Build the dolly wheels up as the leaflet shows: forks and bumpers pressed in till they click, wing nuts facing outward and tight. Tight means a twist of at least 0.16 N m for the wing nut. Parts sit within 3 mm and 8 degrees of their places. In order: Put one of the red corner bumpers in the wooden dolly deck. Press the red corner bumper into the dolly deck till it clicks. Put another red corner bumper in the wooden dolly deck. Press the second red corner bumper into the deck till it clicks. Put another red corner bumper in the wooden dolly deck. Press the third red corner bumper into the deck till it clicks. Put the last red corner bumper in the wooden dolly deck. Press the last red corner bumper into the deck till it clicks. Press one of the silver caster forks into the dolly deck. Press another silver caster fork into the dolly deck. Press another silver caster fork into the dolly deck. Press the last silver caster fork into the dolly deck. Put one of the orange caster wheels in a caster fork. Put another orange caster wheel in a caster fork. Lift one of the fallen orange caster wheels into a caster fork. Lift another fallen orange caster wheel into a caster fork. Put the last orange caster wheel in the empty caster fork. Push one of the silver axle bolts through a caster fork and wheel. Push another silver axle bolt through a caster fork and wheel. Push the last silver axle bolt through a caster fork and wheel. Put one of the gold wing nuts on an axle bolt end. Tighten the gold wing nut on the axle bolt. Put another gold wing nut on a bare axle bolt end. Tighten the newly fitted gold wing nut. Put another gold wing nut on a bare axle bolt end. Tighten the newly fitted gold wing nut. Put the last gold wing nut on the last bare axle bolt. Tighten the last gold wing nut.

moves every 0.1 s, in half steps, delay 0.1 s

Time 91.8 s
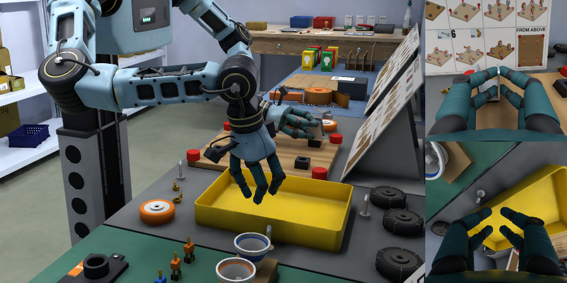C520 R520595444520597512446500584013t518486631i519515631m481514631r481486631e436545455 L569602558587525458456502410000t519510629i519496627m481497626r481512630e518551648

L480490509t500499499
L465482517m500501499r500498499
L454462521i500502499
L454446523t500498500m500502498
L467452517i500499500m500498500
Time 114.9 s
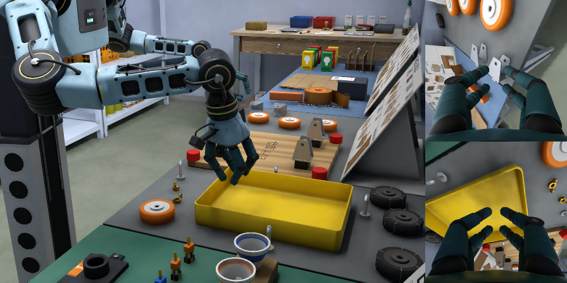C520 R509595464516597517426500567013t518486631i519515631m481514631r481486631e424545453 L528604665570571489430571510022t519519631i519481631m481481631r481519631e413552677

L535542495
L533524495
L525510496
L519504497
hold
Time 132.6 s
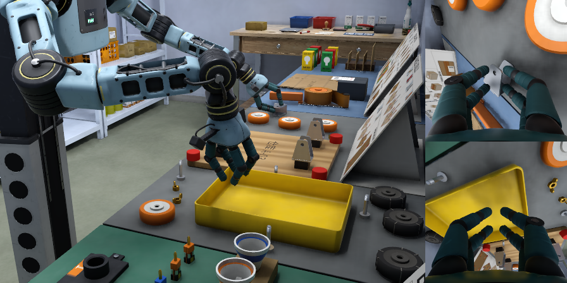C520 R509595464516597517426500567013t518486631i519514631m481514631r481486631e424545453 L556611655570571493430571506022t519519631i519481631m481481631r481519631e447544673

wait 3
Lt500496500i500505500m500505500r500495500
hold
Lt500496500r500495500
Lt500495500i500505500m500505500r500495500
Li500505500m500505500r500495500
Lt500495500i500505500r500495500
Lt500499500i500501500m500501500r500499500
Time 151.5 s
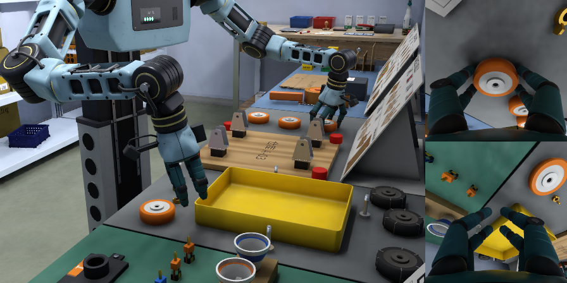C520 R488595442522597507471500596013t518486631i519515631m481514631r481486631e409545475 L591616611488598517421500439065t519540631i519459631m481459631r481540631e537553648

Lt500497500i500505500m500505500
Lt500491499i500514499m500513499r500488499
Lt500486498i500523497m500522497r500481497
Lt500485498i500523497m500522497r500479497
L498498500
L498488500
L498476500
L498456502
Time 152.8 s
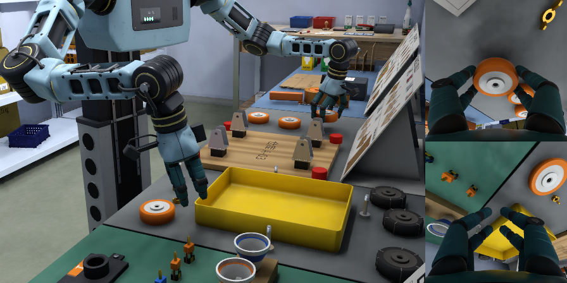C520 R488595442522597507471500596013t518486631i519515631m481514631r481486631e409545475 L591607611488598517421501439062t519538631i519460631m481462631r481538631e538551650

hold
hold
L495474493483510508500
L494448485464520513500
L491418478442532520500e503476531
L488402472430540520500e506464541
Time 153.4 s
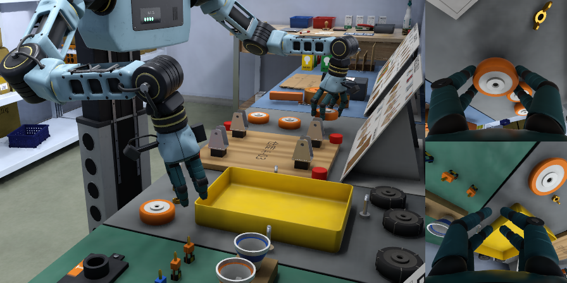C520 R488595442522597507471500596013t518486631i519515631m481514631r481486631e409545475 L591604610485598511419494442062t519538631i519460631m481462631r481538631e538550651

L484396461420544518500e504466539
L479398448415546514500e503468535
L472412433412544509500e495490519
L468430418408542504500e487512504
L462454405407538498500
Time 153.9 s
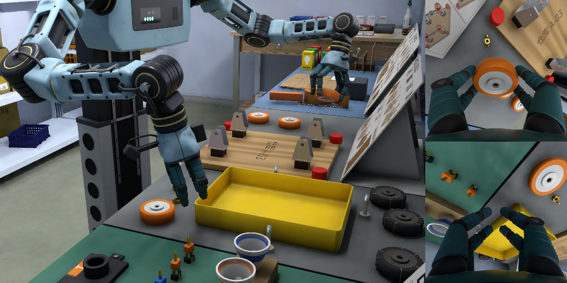C520 R488595442522597507471500596013t518486631i519514631m481514631r481486631e409545475 L588586601472591469409464478062t519538631i519460631m481462631r481537631e538545658

L459476397406536494500
L458490392405530488500
L458502391403526483500
L456510390404520479500
L457516394407514476500
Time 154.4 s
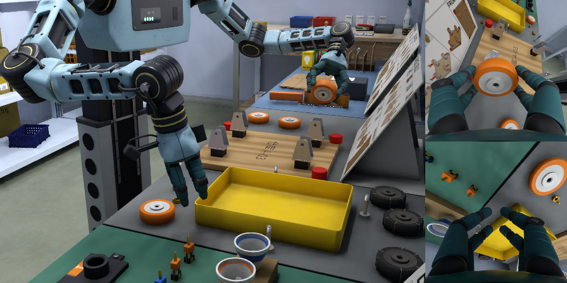C520 R488595442522597507471500596013t518486631i519515631m481514631r481486631e409545475 L580580580462560429408469523062t519538631i519460631m481462631r481537631e532554654

L463520410418508478500
L470520429436504482500
L480514457459500488500
hold
L493502493
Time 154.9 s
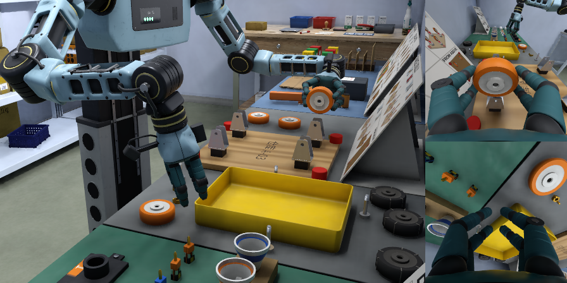C520 R488595442522597507471500596013t518486631i519514631m481514631r481486631e409545475 L574583563462523410408497539062t519538631i519460631m481462631r481537631e524565642

hold
hold
hold
hold
L496532499
L492560499498500502500
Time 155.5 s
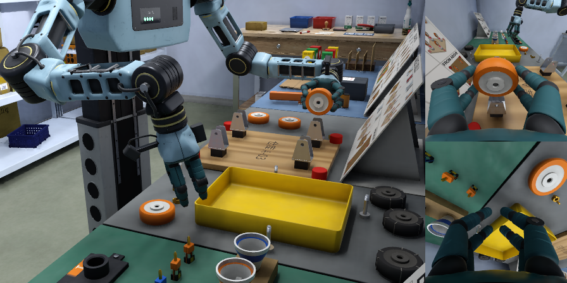C520 R488595442522597507471500596013t518486631i519515631m481514631r481486631e409545475 L573583562463521409407500538062t519538631i519460631m481462631r481537631e523566642

L490562499
hold
hold
hold
hold
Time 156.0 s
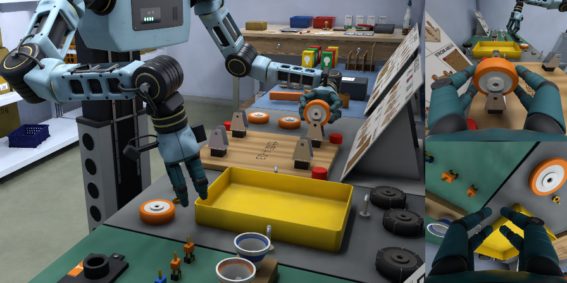C520 R488595442522597507471500596013t518486631i519515631m481514631r481486631e409545475 L572592561463519409407499538062t519538631i519460631m481462631r481537631e522567639

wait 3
L500502502
L502506502
L502510502
L500512502
hold
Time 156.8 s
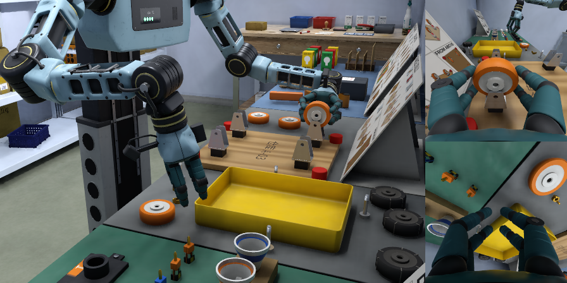C520 R488595442522597507471500596013t518486631i519515631m481514631r481486631e409545475 L572593561463519409407500538062t519538631i519460631m481462631r481537631e523567639

L498506502
hold
hold
hold
L498514502
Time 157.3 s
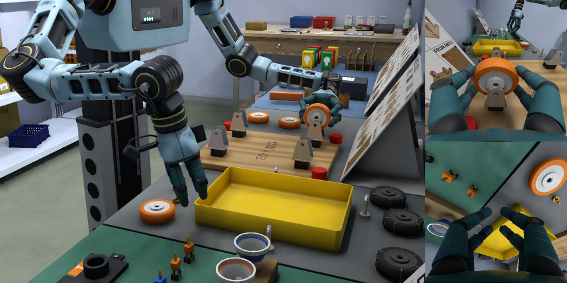C520 R488595442522597507471500596013t518486631i519514631m481514631r481486631e409545475 L572594561463520409407499538062t519538631i519460631m481462631r481537631e523567638

L498528502
L498534502
L498530502i501522497m501521497r501480497
L500518502t499487499i501522497m501521497r501480497
Li501522497m501521497r501480497
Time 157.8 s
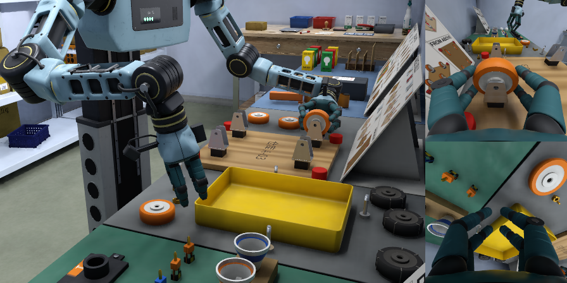C520 R488595442522597507471500596013t518486631i519514631m481514631r481486631e409545475 L572599561463519409408499538062t519538631i519460631m481462631r481537631e524567637

Li501522497m501521497r501480497
L498500502i501522497m501521497r501480497
Li501522497m501521497r501480497
Li501522497m501521497r501480497
Lt500490499i501517498m501516498r501485498
Lt500497500i500506500m500505500r500495500
Lt500501500i500499500m500499500r500501500
Lt500503500i500497500m500497500r500503500
Lt500505500i500495500m500495500r500505500
Lt500506500i500495500m500495500r500506500
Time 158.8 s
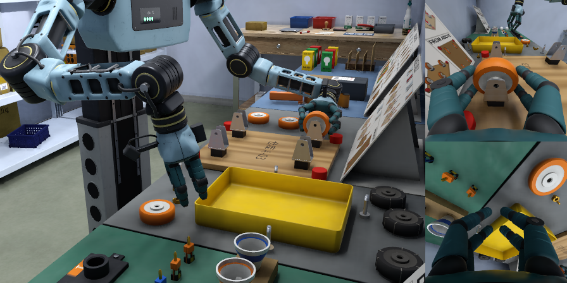C520 R488595442522597507471500596013t518486631i519514631m481514631r481486631e409545475 L572600561463520409407500538066t519540631i519458631m481460631r481539631e524567636

Li500497500
Lt500502500i500499500m500498500
L499498504i500501500r500501500
L504498513t500499500
L510496528
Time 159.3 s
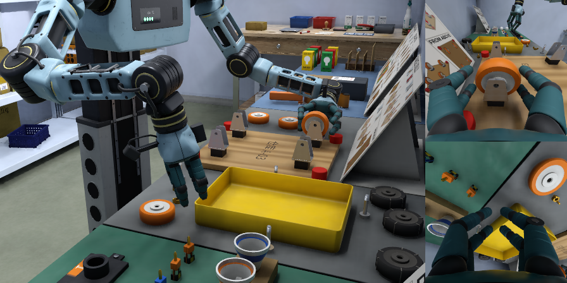C520 R488595442522597507471500596013t518486631i519514631m481514631r481486631e409545475 L572600561463520409407499538075t519545631i519455631m481455631r481545631e524567636

L519492549
L522488566504500501500
L515488575522500503500
L499488575545500507500
L484488579571496511500
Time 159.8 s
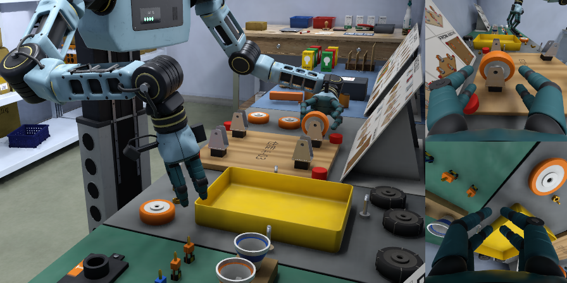C520 R488595442522597507471500596013t518486631i519514631m481514631r481486631e409545475 L576599572463524410407497537073t519545631i519455631m481455631r481545631e525565640

L473488585589492511500
L468488590598486511500
L466490592602482507500
L468490592603476503500
L468492592601472499500
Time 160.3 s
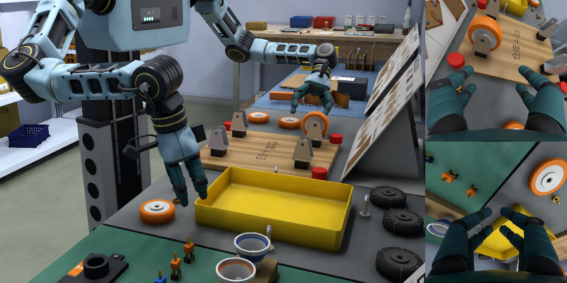C520 R488595442522597507471500596013t518486631i519515631m481514631r481486631e409545475 L571598589466569436406472520073t519545631i519455631m481455631r481545631e523558659

L468492592600468493500
L466492592599464489500
L466494592598462482500
L466494590595460476500
L472496579581466476500
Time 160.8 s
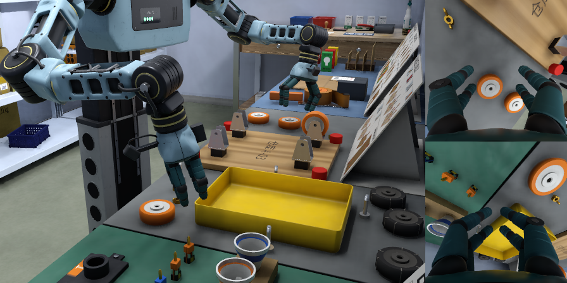C520 R488595442522597507471500596013t518486631i519515631m481514631r481486631e409546475 L565598609482598493405481476073t519545631i519455631m481455631r481545631e526543673

L479496562562472477500e521464507
L488496541539482486500e518472503
hold
hold
hold
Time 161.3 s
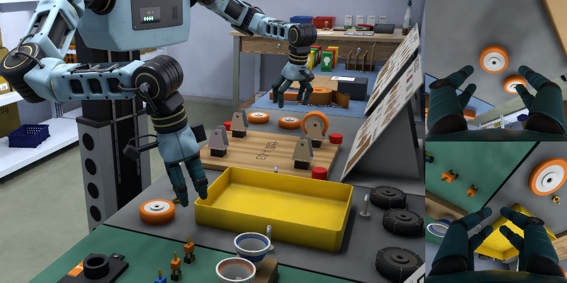C520 R488595442522597507471500596013t518486631i519514631m481514631r481486631e409545475 L562597618491598518408499461073t519545631i519455631m481455631r481545631e529538674

hold
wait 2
L499530504t499507500i500494500m500494500r500506500
L499558508500502498500
L499576508
L499578506t500502500
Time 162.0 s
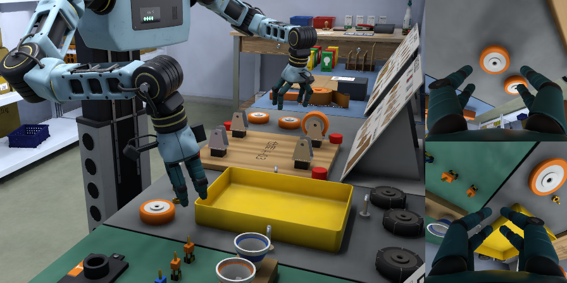C520 R488595442522597507471500596013t518486631i519515631m481514631r481486631e409545475 L563602618491598519408499461083t518550631i519451631m481451632r481549631e528540673

L499570504
L500562502
L500544502
L498530502
hold
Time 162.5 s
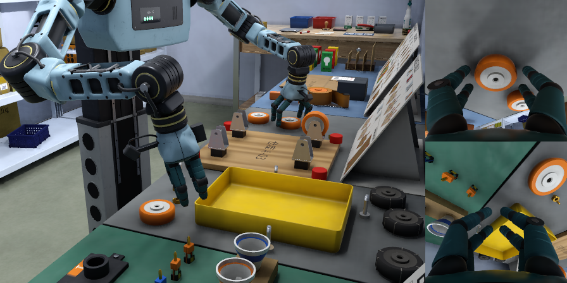C520 R488595442522597507471500596013t518486631i519514631m481514631r481486631e409545475 L563614619492598519408500461086t518551631i519449631m481450631r481550631e526544671

hold
L498502500
hold
hold
hold
Lt500494500i500505500m500505500r500495500
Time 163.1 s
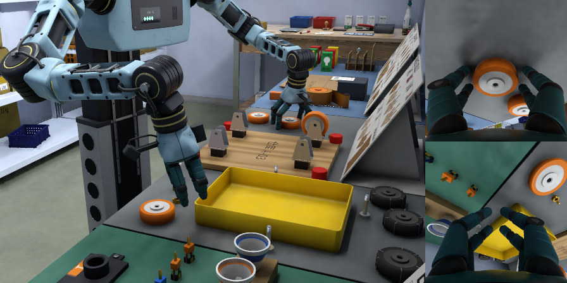C520 R488595442522597507471500596013t518486631i519514631m481514631r481486631e409545475 L563616619492598519408500462086t518551631i519449631m481450631r481550631e526545671

Lt500488500i500511500m500511500r500489500
Li500511500
Lt500489500i500511500m500511500r500489500
Lt500499500i500503500m500502500r500498500
Lt500494499i500510499m500508499r500492499
Lt500489499i500518498m500515498r500485498
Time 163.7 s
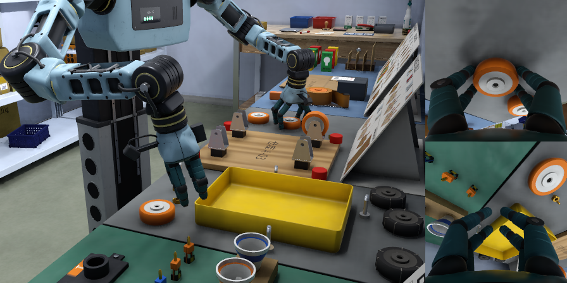C520 R488595442522597507471500596013t518486631i519514631m481514631r481486631e409545475 L563616619492598519408500462066t518541631i519458631m481460632r481540631e526545671

Lt500486499i500521498m500519498r500482498
L498496502t500487499i500520498
L498488502m500517498
L498476502
L500458502
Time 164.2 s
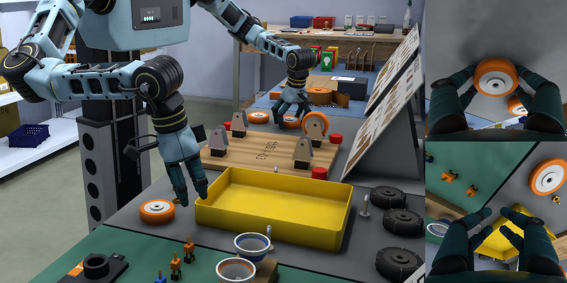C520 R488595442522597507471500596013t518486631i519515631m481514631r481486631e409545475 L563615619492598519408500462063t519539631i519460631m481462631r481537631e526544671

L498444502
L500450502
hold
hold
L498494500
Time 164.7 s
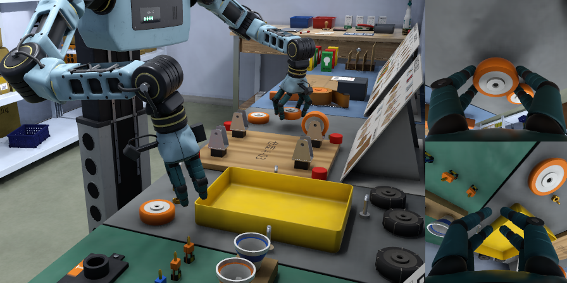C520 R488595442522597507471500596013t518486631i519514631m481514631r481486631e409545475 L563607619492598519408500462063t519539631i519460631m481462631r481537631e527541673

hold
hold
L512470488485508508500
L528440472465516515500
L545406454446524520500
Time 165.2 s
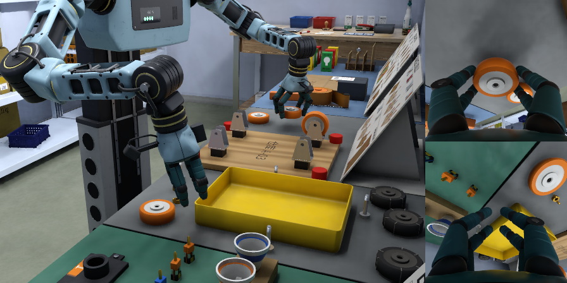C520 R488595442522597507471500596013t518486631i519514631m481514631r481486631e409545475 L563605618491598516407497463063t519539631i519460631m481462631r481537631e527541673

L551386441432530522500
L534382422422532521500
L508388406416534518500
L463414395415532514500
L425444392414532509500
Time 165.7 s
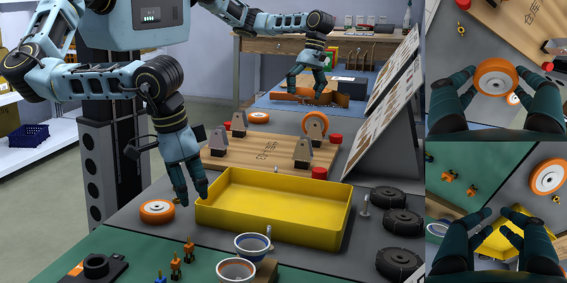C520 R489595442522597507471500596013t518486631i519515631m481514631r481486631e409545475 L569584601475592470404472493063t519539631i519460631m481462631r481537631e529541672

L392472397412530505500
L372492408411526503500
L357502426409522498500
L348510447410518497500
L340514476408514492500
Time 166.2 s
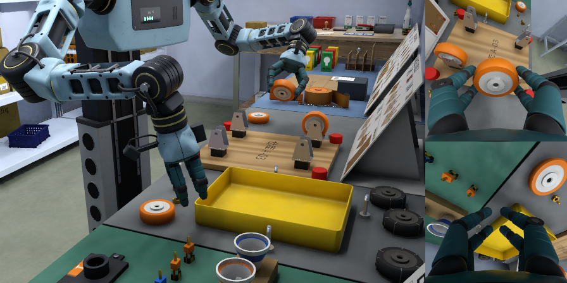C520 R488595442522597507471500596013t518486631i519514631m481514631r481486631e409545475 L548580584465565433406475525063t519539631i519460631m481462631r481537631e514554671

L340518498410510491500
L360516513423506490500
L392514516441502491500
L431508512462500494500
hold
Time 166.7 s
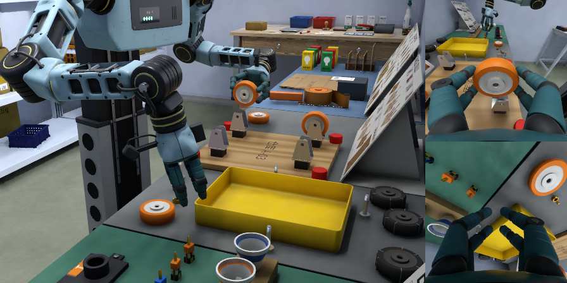C520 R488595442522597507471500596013t518486631i519514631m481514631r481486631e410545475 L521582583464524410407499537063t519539631i519460631m481462631r481537631e474560668

hold
hold
hold
hold
hold
hold
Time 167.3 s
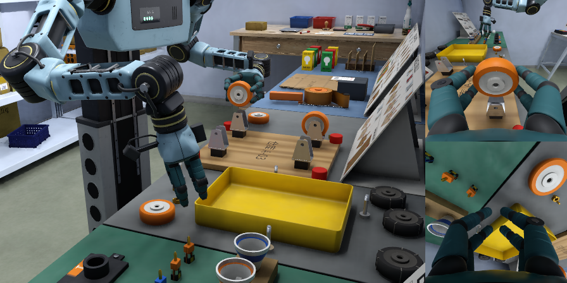C520 R488595442522597507471500596013t518486631i519515631m481514631r481486631e410545475 L519583583464521409407500537063t519539631i519460631m481462631r481537631e472559668

hold
hold
hold
L498502502
L498502502500502500500
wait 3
L499516504498500500500
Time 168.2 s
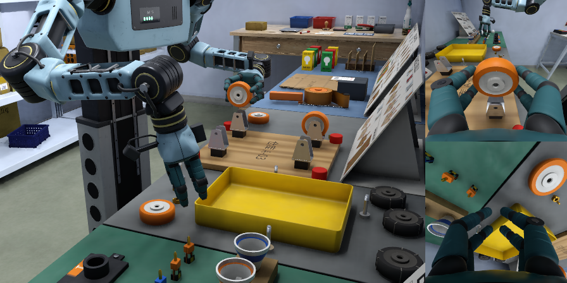C520 R488595442522597507471500596013t518486631i519514631m481514631r481486631e410545475 L519583583463521410407500538063t519539631i519460631m481462631r481537631e472560668

L499534504498500502500
L499550504496502501500
L499552504
L499540504
hold
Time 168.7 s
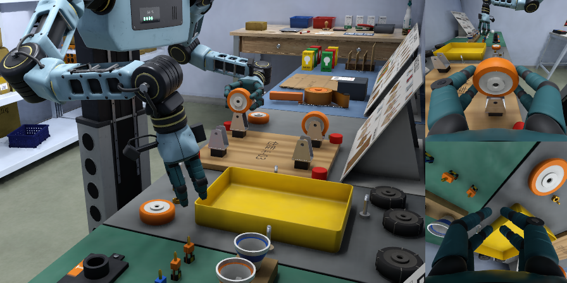C520 R488595442522597507471500596013t518486631i519515631m481514631r481486631e410545475 L519589583462519409408500539063t519539631i519460631m481462631r481537631e473561666

L500508502500500500500
hold
hold
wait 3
L498502502
L500506502
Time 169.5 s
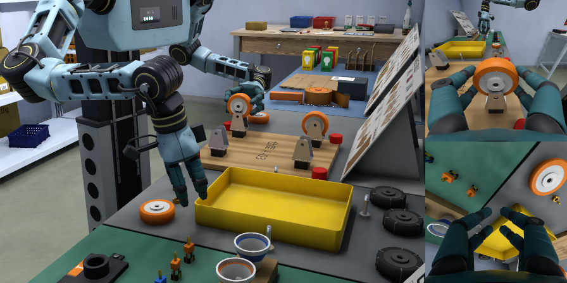C520 R488595442522597507471500596013t518486631i519514631m481514631r481486631e410545475 L519592583462519409408500539063t519539631i519460631m481462631r481537631e474562666

L500510502500498500500
L500512502
hold
L498508502
Li501520497m501516498r501485498
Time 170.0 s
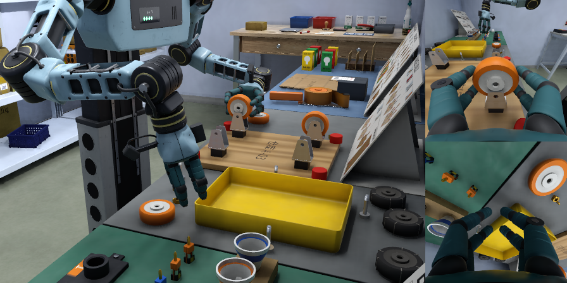C520 R488595441522597507471500596013t518486631i519515631m481514631r481486631e410545475 L519593583463519409408500538064t519539631i519459631m481462631r481537631e473562665

Li501521497m501516498r501486498
Li501521497m501515498r501486498
Li501521497m501515498r501486498
Li501521497m501515498r501486498
L499496504i501521497m501515498r501486498
L499488504i501521497m501515498r501486498
L499488504i501521497m501515498r501486498
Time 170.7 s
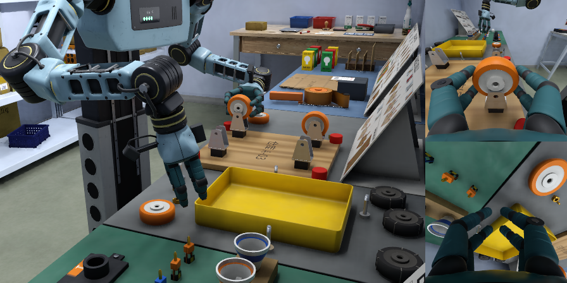C520 R488595441522597507471500596013t518486631i519514631m481514631r481486631e410545475 L519593583463519409408500538064t519539631i519459631m481462631r481536631e473562665

Li501520497m502515498r502486498
Li502520497m502515498r502486498
Li502520497m502515498r502486498
Li502520497m502515498r502486498
Li502520497m502515498r502486498
L500498502i502520497m502515498r502486498
Li502520497m502515498r502486498
Li502520497m502515498r502486498
Li502520497m502515498r502486498
Li502520497m502515498r502486498
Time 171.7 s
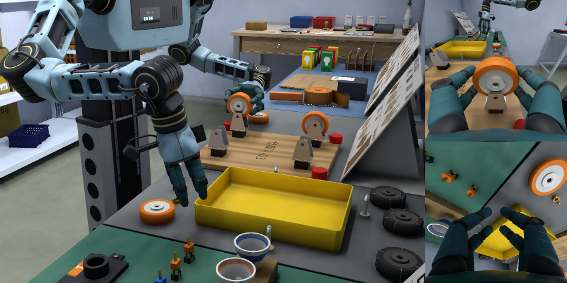C520 R488595442522597507471500596013t518486631i519515631m481514631r481486631e410545475 L519592583463519409408500538064t519539631i519460631m481462631r481537631e473562666

Li502520497m502515498r502486498
Li502520497m502515498r502486498
L498504500496500501500i502520497m502515498r502486498
L498508500491500503500i502520497m502515498r502486498
L498512500491500503500i502520497m502515498r502486498
L500516500493500503500i502520497m502515498r502486498
Li502520497m502515498r502486498
Li502520497m502515498r502486498
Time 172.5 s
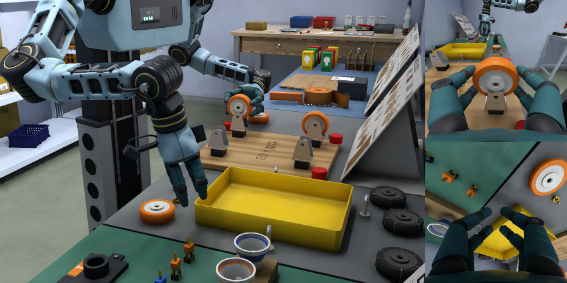C520 R488595442522597507471500596013t518486631i519514631m481514631r481486631e410545475 L519594583462514408408500538064t519539631i519460631m481462631r481537631e474563664

Li502520497m502515498r502486498
Li502520497m502515498r502486498
Li502520497m502515498r502486498
Li502520497m502515498r502486498
L498502502i502520497m502515498r502486498
L498516502i502520497m502515498r502486498
L498530502i502520497m502515498r502486498
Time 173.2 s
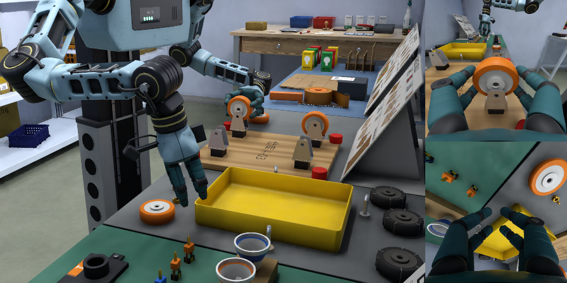C520 R488595442522597507471500596013t518486631i519515631m481514631r481486631e410545475 L519594583462514408408500538064t519539631i519460631m481462631r481537631e474563664

L500534502i503520497m503515498r503486498
L500530502i503520497m503515498r503486498
Li503520497m503515498r503486498
Li503520497m503515498r503486498
Li503520497m503515498r503486498
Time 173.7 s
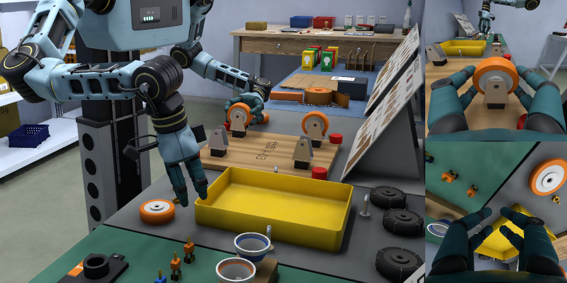C520 R488595442522597507471500596013t518486631i519514631m481514631r481486631e410545475 L519600583462514408408500538064t519539631i519460631m481462631r481537631e475564663

Li503520497m503515498r503486498
Li503520497m503515498r503486498
Li503520497m503515498r503486498
R495498505t500494500i500506500m500507500r500493500 Lt499491499i502515499m502511499r502489499
R477502529500496500500t500482500i500518500m500519500r500481500 Lt500497500i501505500m501504500r501496500
R455504560500492502500t500471500i500529500m500530500r500470500 Lt500501500i500499500m500499500r500501500
R427508592499488504500t500469500i500532500m500532500r500468500 Lt500503500i500497500m500497500r500503500
R412510612499486504500 Lt500505500i500495500m500495500r500505500
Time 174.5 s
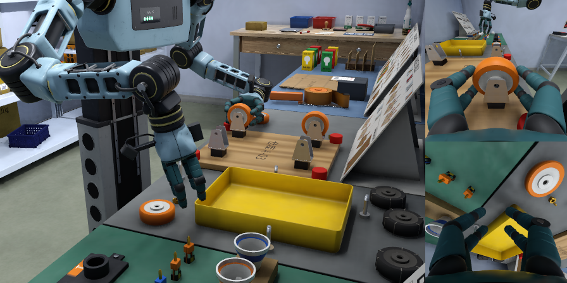C520 R486595444522597507469500595041t518471631i519528632m481528631r481472631e406545476 L519600583462514409408500538066t519540631i519458631m481462631r481537631e475564663

R417510607499486504500
R432508589 L499500504t500502500i500498500
R459504559502492502500 L504500513i500501500m500497500r500504500
R479502531 L512500528i500501500m500498500r500503500
L521494550
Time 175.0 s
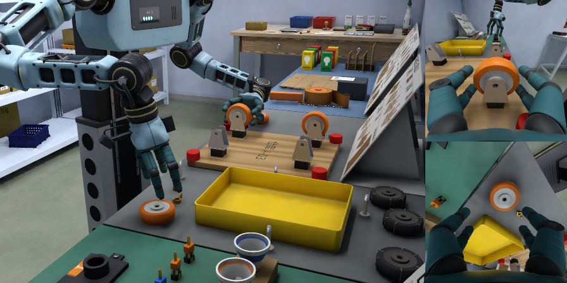C520 R472597462520598506463501593085t518449631i519551631m481550631r481450631e388538478 L519600583462514409408500538074t519545631i519455631m481457631r481542631e475564663

R497500506 L529486561
L549470548508492501500
L571452523518484503500
L597430498528474504500t499500500
L617416485533466507500
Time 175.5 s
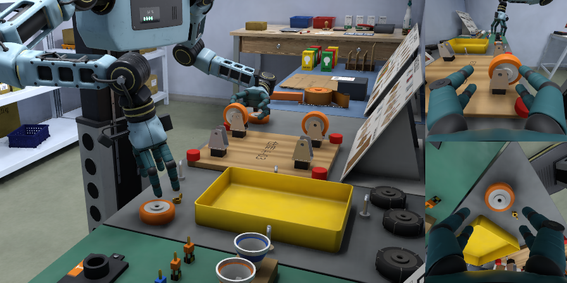C520 R471597464519598508461500592085t518449631i519551631m481551631r481449631e387537478 L526596592465517408406498535073t519545631i519455631m481456631r481544631e477562666

L631406479535460507500
L637402476535456507500
L637400476533452507500
L635402476532452505500e591488512
L614414481526458504500e586486507
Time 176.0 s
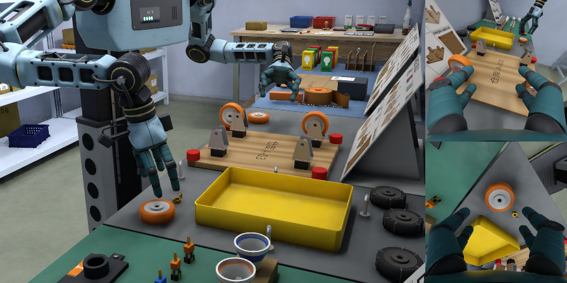C520 R471597464519598508461500592085t518449631i519551631m481551631r481449631e387537478 L551580588486538409401488510073t518545631i519455631m481456631r481544631e490560671

L589432485518466503500e572486505
L556456492510478501500
L529476496
hold
hold
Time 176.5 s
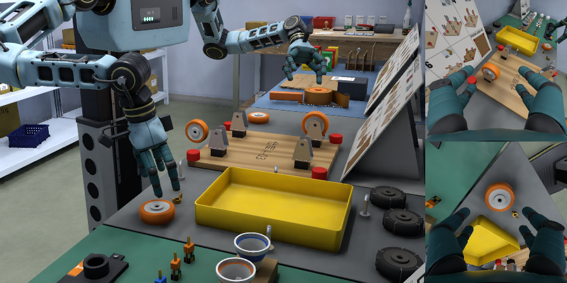C520 R471597464519598508461500592085t518449631i519551631m481551631r481449631e387538478 L568568585503550413402485488073t518545631i519455631m481456631r481544631e503557672

hold
hold
hold
hold
hold
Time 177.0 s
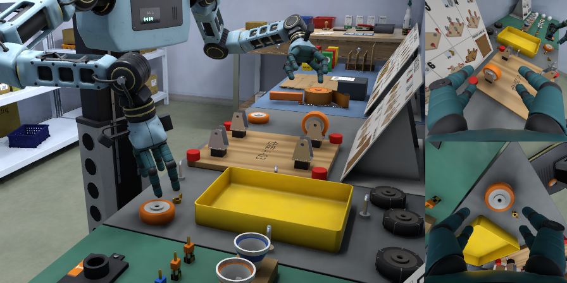C520 R471597464519598508461500592085t518449631i519551631m481551631r481449631e387538478 L569568585504550413402486488073t518545631i519455631m481456631r481544631e503558672

hold
R489522506
R482544509502500500500
R480566509
R487576506
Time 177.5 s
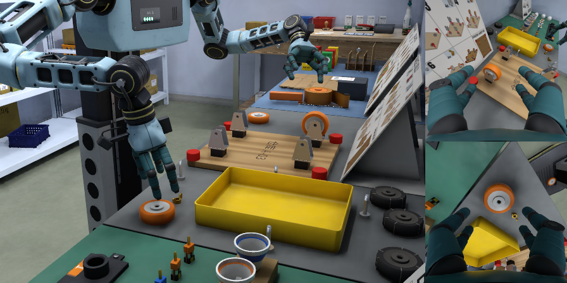C520 R470599464519598508461500592085t518449631i519551631m481551631r481449631e386538479 L569568585504550413402486488073t518545631i519455631m481456631r481544631e503558672

R493576503
R498572502
R498554502
R497538504
hold
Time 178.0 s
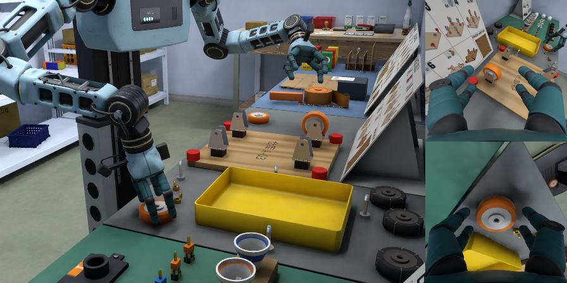C520 R469614465519598509461499592085t518449631i519551631m481551631r481449631e387544482 L569568585504550413402486488073t518545631i519455631m481456631r481544631e503558672

hold
hold
hold
hold
Rt500511500i500489500m500488500r500512500
hold
